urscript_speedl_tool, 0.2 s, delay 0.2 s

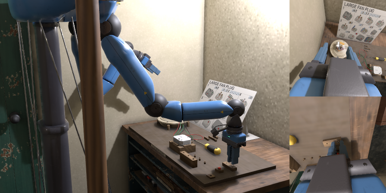R 358 576 1273, 0 100 0, 41 0 -91, 15. L 53 290 1890, 70 64 32, 41 0 -91, 62. Base. Camera 638, 0 23 97, 100 2 0

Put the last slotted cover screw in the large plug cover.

speedl(in_tool([0.002, 0.000, 0.021, 0.00, 0.00, 0.00]), a=5) # right
rq_move(214) # right
speedl(in_tool([0.000, 0.000, 0.000, 0.00, 0.00, 0.00]), a=5) # left
rq_move(86) # left
set_base([0.000, 0.000, 0.00])
